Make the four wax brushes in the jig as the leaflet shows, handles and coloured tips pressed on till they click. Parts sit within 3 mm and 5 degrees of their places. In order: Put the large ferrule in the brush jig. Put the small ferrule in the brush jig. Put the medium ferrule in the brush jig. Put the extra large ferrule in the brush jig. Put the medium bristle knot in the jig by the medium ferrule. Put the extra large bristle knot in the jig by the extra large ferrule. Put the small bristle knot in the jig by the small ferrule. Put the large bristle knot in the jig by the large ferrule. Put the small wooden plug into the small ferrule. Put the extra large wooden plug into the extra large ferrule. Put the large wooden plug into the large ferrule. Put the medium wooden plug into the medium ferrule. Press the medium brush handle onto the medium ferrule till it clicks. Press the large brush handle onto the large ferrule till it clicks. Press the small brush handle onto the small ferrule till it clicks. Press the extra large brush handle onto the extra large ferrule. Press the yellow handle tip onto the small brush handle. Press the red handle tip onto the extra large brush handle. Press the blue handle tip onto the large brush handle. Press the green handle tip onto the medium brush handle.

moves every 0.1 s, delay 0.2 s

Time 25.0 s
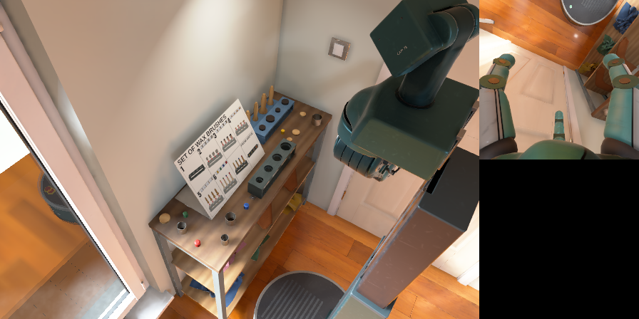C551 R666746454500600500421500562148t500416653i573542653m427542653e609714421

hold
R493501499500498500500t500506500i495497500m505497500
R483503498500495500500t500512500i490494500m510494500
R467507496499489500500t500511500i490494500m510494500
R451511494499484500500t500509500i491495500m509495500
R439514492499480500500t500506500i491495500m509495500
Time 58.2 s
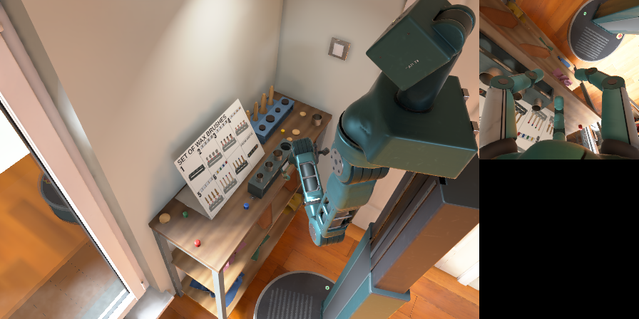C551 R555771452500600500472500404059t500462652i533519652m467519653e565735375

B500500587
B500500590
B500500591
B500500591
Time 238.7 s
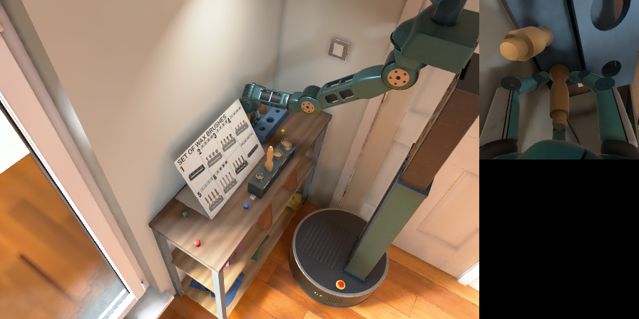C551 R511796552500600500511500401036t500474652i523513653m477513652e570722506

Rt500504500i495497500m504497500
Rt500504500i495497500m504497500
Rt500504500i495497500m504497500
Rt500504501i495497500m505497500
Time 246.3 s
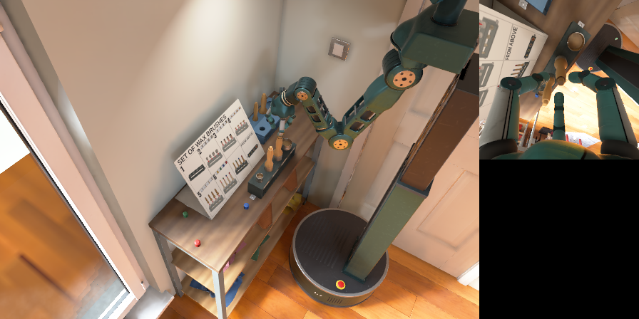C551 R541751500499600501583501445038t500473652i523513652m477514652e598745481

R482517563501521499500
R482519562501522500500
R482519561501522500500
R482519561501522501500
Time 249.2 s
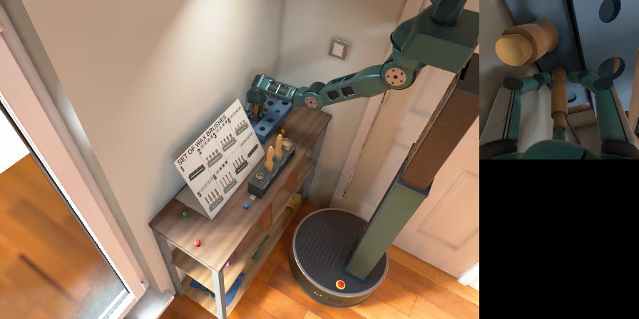C551 R521796568500600500511500401034t500475653i522513653m478513653e575723513

Rt500505500i495497500m505497500
Rt500505500
Rt500505500i495497500m505497500
Rt500505500i495497500m505497500
Rt500505500i495497500m505497500
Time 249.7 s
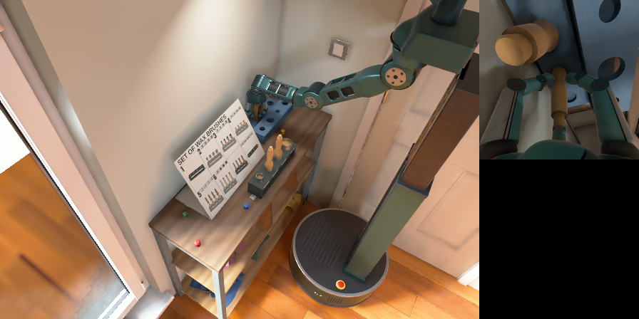C551 R521796568500600500511500401023t500480653i517510653m483510653e575723513

Rt500505500i495497500m505497500
Rt500506498i492495496m508495496
Rt500518489i476486483m524486483
Rt500529480i464479468m536479468
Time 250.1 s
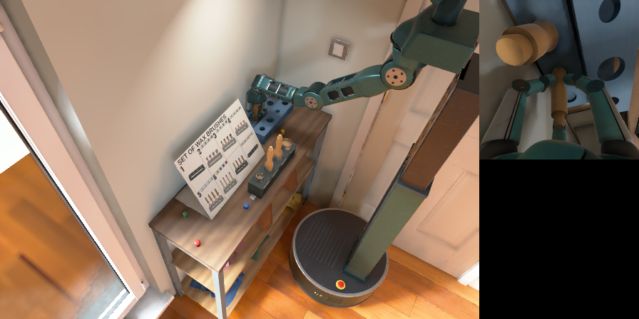C551 R521795568500600500511500401016t500484653i514508654m486508654e575723513

R500498500t500532477i462478463m539478463
R500489500i463478465m538478464
R500479498500499501500
R501469487501496501500
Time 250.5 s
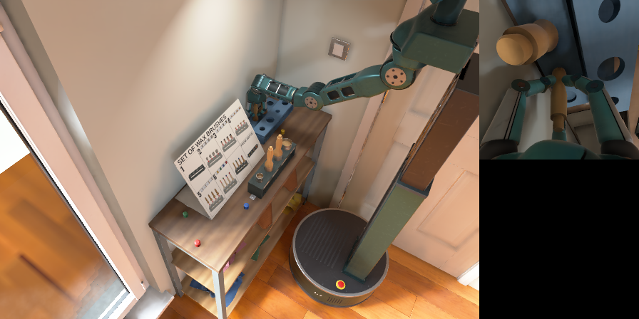C551 R521794568500600500511500401012t500486652i512507652m488507652e576724513

R503464473501493500500
R504463458500490500500
R505465447500488499500
R505468439500488499500
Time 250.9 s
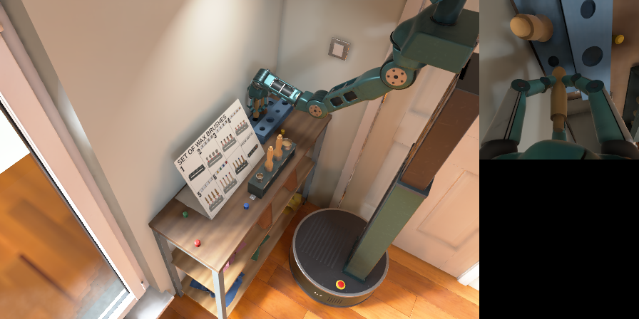C551 R522782561499600501518502402012t500486651i512507652m488507652e580729508

R504470436499488498500
R502473435499488498500
R500475435499488498500
R498476434499489498500
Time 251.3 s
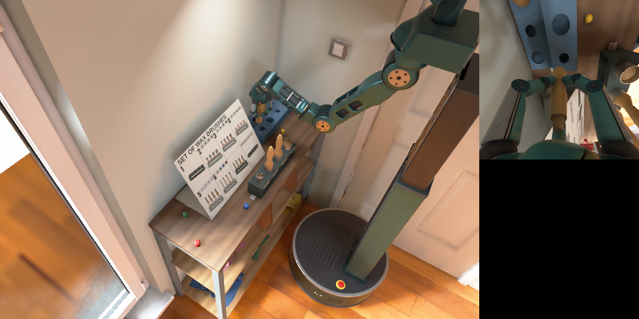C551 R523769537500600502534502406012t500486651i512507652m488507652e585737496

R495476434499490498500
R492477434499490498500
R490478433499490499500
R490482432499489499500
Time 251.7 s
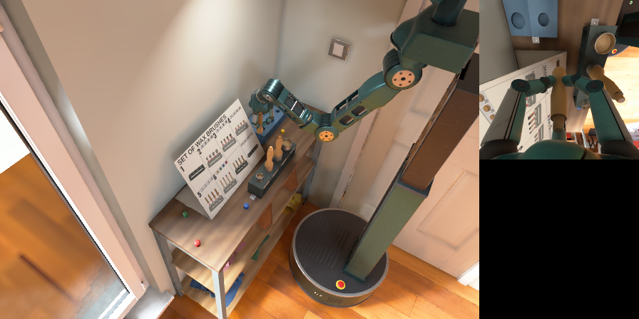C551 R522759510501600502548501412012t500486651i512507652m488507652e584739485

R493487432499488499500
R499497432499485499500
R505508436499483500500
R509520450498482501500
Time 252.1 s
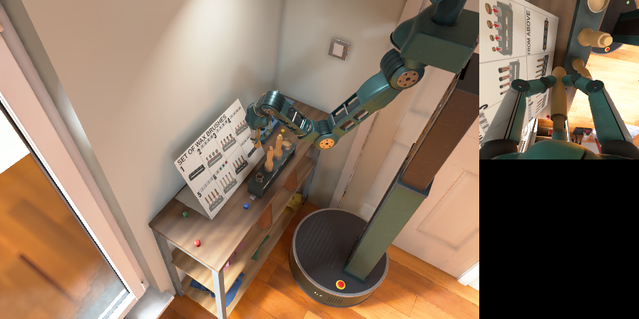C551 R518753483502600502562500421012t500486651i512507652m488507652e580737474

R509526467498482501500
R506526484498486501500
R502522494499490501500
R500516499499495501500
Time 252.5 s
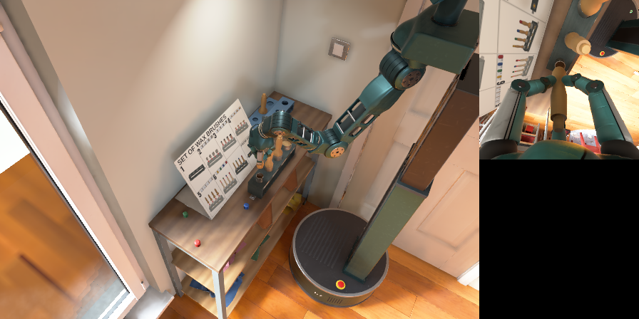C551 R522761464501600501579500439012t500486651i512507652m488507652e586740466

R500510500
R500505500
hold
hold
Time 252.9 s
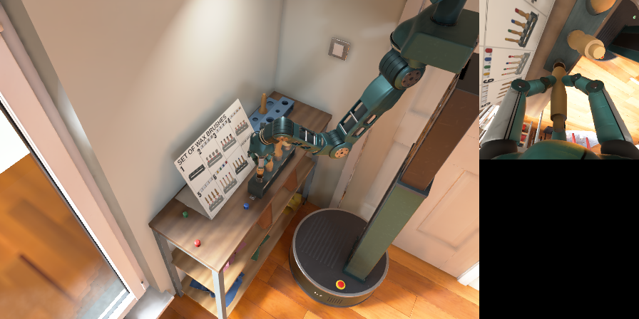C551 R522767463500600500583500444012t500486651i512507652m488507652e591742467

hold
R500506500
R500512500
R501515500
R501513500
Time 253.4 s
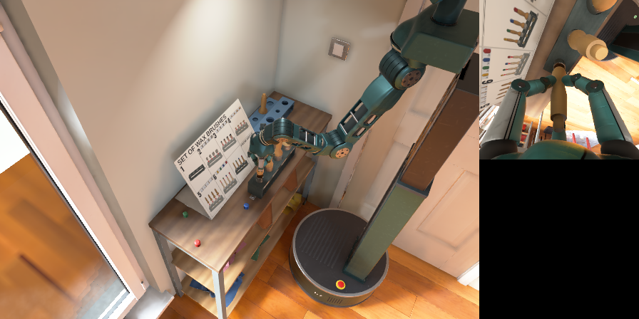C551 R522768463500600500583500444012t500486651i512507652m488507652e592743468

R501511500
R500510500
R500510500
R500510500
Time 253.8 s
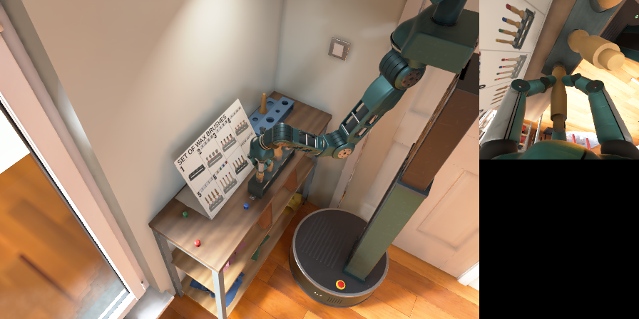C551 R522774463500600500583500444012t500486651i512507652m488507652e595744468

R500510500
R500513500
Rt500530479i463479467
R500512500
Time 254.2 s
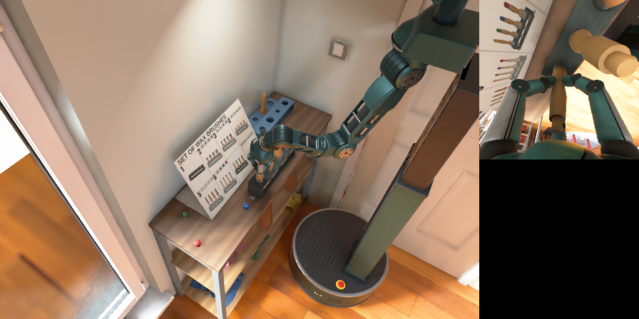C551 R522776463499600500583501444011t500486651i512507651m488507652e595744468

hold
hold
R500506500t500517491i479488486m522488486
R500501500t500500501i499500500m501500500
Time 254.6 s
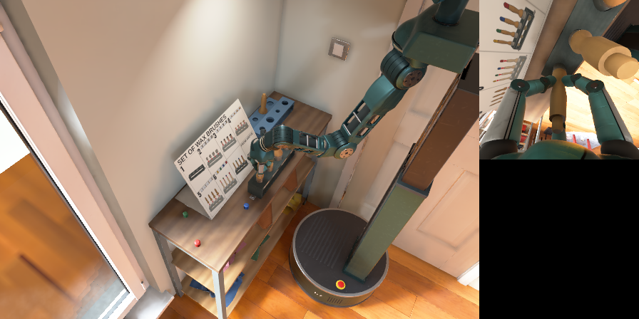C551 R522776463498600500583501444011t500486651i512507651m488507651e595744469

R500501499t500499500i501500500m499500500
R500501499t500499500
Rt500499499i501500499m499500499
Rt500498499i501501499m499501499
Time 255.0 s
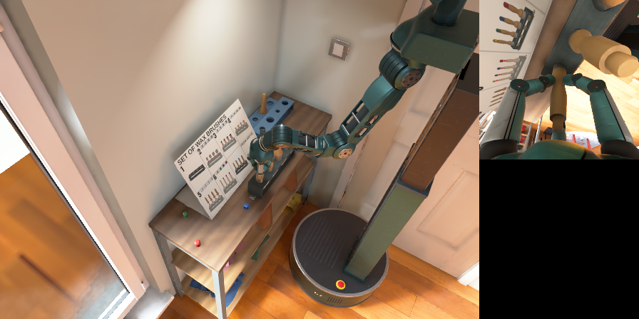C551 R522776463500600500583500444016t500483652i514508652m486508652e595744468

R500498501t500490500i509505500m491505500
R500496501t500488500i511506500m489506500
R499488500t500492501i508505501m492505501
R500479500
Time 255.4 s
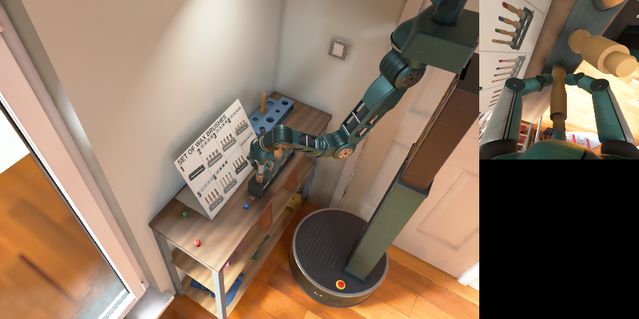C551 R522775463500600500583500444027t500477651i518511652m481511652e595744468

R500467500
R500459500
R500455500500501500500
R500457505500503500500
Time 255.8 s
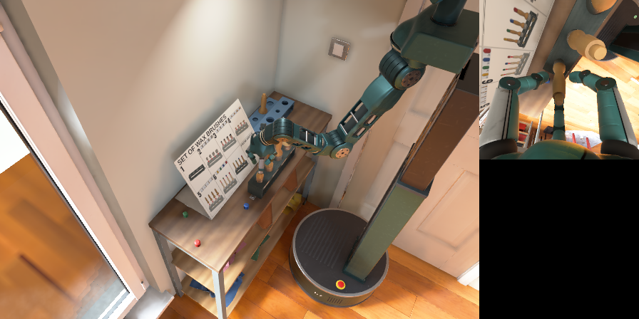C551 R522765463499600500583500444040t500472652i524514652m476514653e592743468

R501470525500509499500
R503485548500515499500
R504497563500517499500
R505504567501516500500
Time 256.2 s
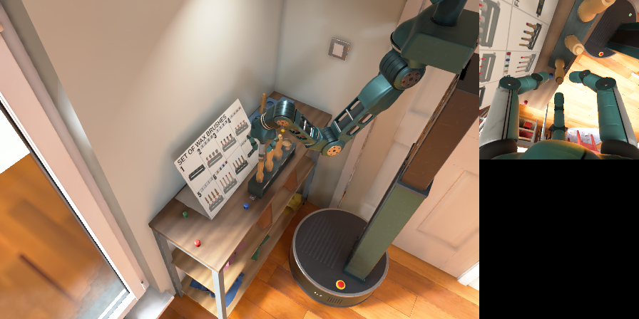C551 R522750472500600500576500435040t500472652i524514652m476514653e583738469

R505508567501515500500
R505510566501515500500
R504511565500515500500
R505512565500515500500
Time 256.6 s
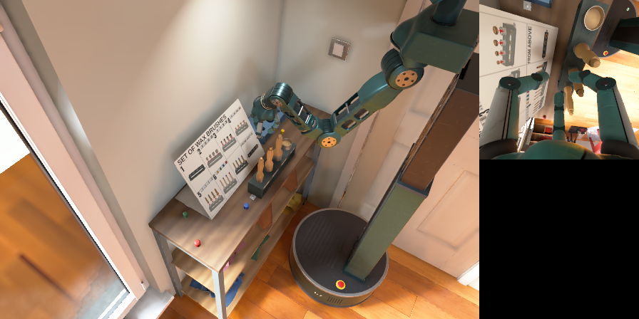C551 R525752500500600500559500420040t500472652i524514652m476514653e584739481

R505512565501515500500
R505512566501516500500
R505512566501516500500
R505512566501515501500
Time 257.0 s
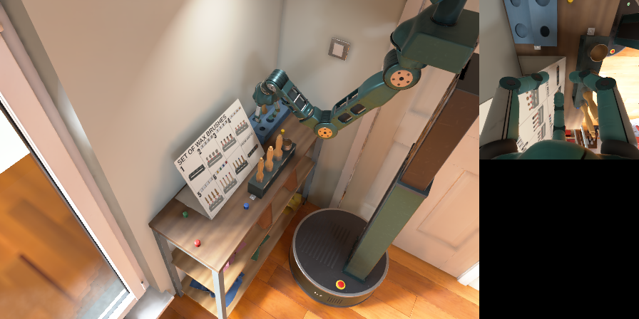C551 R527757523500600499543499410040t500472652i524514652m476514653e585738489

R504511565501515501500
R504511565501515501500
R504510565501514500500
R504510565501513500500
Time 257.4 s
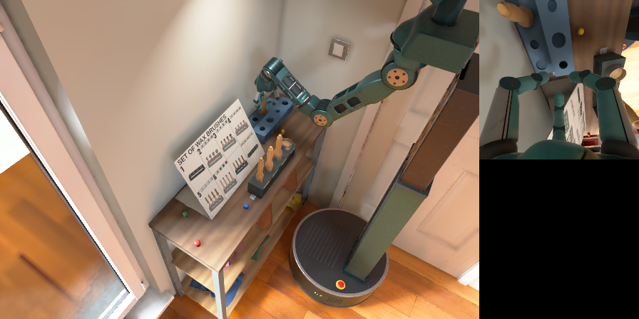C551 R529762550500600499522499403040t500472652i524514652m476514653e584735501

R503511559502513501500
R502512551502513501500
R501513535501511500500
R500512520501508500500
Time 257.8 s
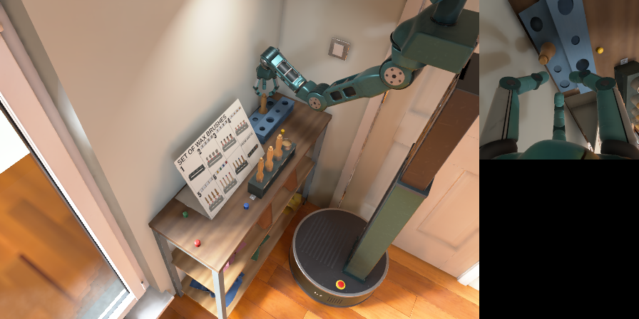C551 R531767576500600500503500400040t500472652i524514652m476514653e581726515

R499508508501504500500
hold
hold
hold
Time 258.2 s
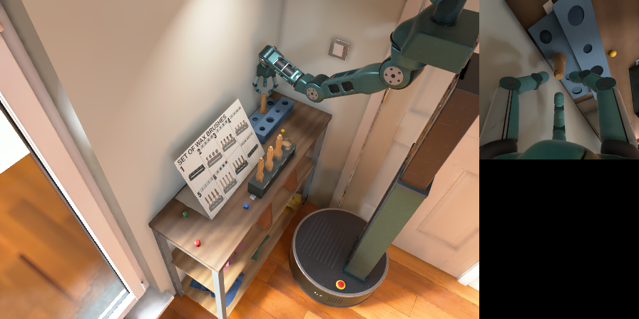C551 R532771584500600500494500400040t500472652i524514652m476514653e579720521

hold
hold
R500511499
R499523499
R500536499
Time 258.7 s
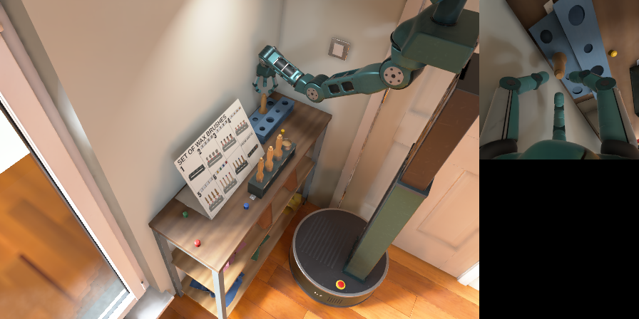C551 R531771583500600500494500400040t500472652i524514652m476514653e579720521

R500542501
R500542501
R500535500
R499524500
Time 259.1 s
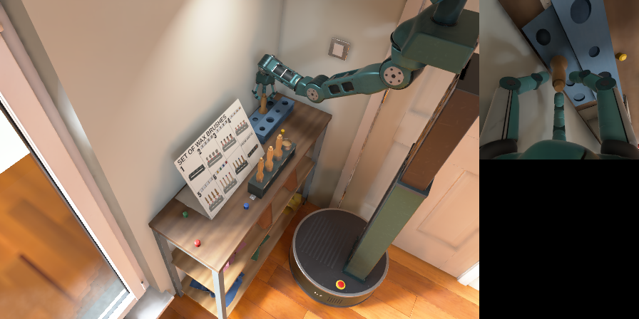C551 R531783583500600500494500400040t500472652i524514652m476514653e578720521

R500517500
R499508500
R500503500
hold
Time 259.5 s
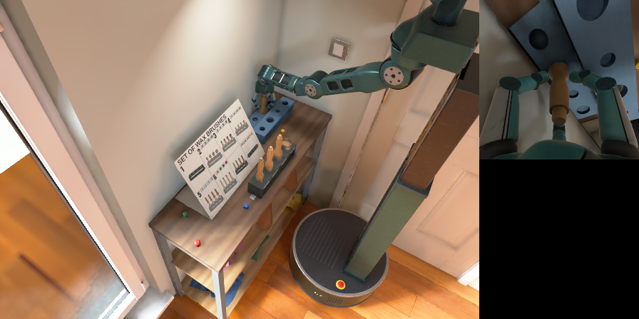C551 R531795583500600500494500400040t500472652i524514652m476514653e576716523

hold
Rt500504500i496498500m504497500
hold
Rt500505500i496498500m505497500
Rt500504500i496498500m505497500
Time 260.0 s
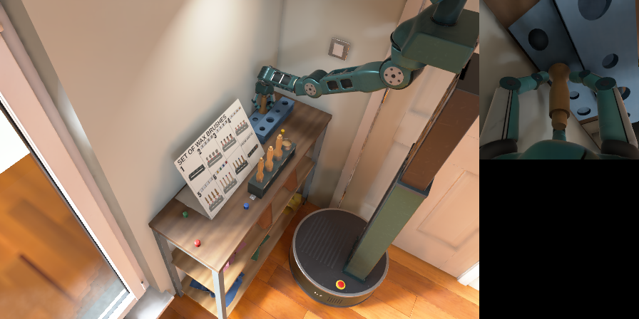C551 R531795583500600500494500400038t500473652i524514652m476514653e576716523

Rt500504500i496498500m505497500
Rt500504500i496498500m505497500
Rt500504500i496498500m505497500
Rt500505500i500500499m501500500
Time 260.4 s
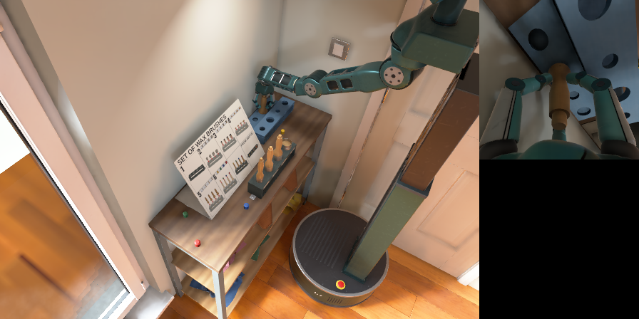C551 R531795583500600500494500400025t500479652i518511652m483510653e576716523

Rt500506497i491495496m509495495
Rt500518490i475486484m525486483
Rt500528481i463479470m537479468
Rt500531479i461478466m539478465
